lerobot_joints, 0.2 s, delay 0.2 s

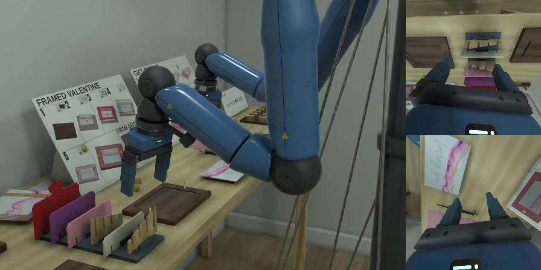R joints 3 23 87 4 -109 47, 570 -225 924, 2 6 -100, 74 67 6, 58. L joints 11 -13 134 2 -110 -10, 364 260 948, 20 0 -98, 0 100 0, 94. Torso joints 732. Base. Camera -393 1052 1371, 58 -77 -28, -80 -60 0
{"right_j1.pos": 2.8, "right_j2.pos": 22.7, "right_j3.pos": 86.9, "right_j4.pos": 4.0, "right_j5.pos": -108.7, "right_j6.pos": 46.6, "right_grip.pos": 62, "left_j1.pos": 10.5, "left_j2.pos": -13.3, "left_j3.pos": 134.4, "left_j4.pos": 2.3, "left_j5.pos": -109.9, "left_j6.pos": -9.6, "left_grip.pos": 100, "t1.pos": 731.6, "forward.pos": 0.0, "left.pos": 0.0, "turn_left.pos": 0.0}

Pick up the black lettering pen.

{"right_j1.pos": 6.7, "right_j2.pos": 22.8, "right_j3.pos": 83.5, "right_j4.pos": 5.5, "right_j5.pos": -103.6, "right_j6.pos": 72.0, "right_grip.pos": 45, "left_j1.pos": 10.5, "left_j2.pos": -13.3, "left_j3.pos": 134.4, "left_j4.pos": 2.3, "left_j5.pos": -109.9, "left_j6.pos": -9.6, "left_grip.pos": 100, "t1.pos": 731.6, "forward.pos": 0.0, "left.pos": -0.1, "turn_left.pos": 0.0}
